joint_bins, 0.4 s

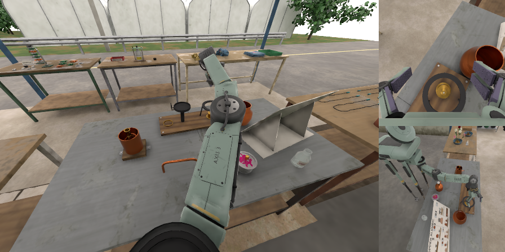R joints 42 107 -92 36 -108 81 54, 920 -399 996, 29 -51 -81, -87 -49 0, 120. Torso joints 586. Base. Head -15 40. Camera 238 -21 1325, 74 -20 -64, -26 -97 0

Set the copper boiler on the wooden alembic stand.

144 129 132 146 132 126 124 255 128 128 128 128 128 128
